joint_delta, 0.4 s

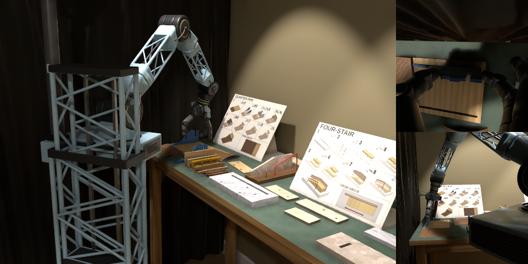R joints 6 48 1 89 22 49 19, 798 5 911, -2 29 -96, 77 -61 -20, 76, tips 0 -54 176, 30 94 176, 0 45 177, -30 94 177. Torso joints 535. Camera -1328 -897 1505, 90 37 -25, 38 -92 1

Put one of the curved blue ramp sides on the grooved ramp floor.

R499498500504500498501502t500499500i500500500m500501500r500500499
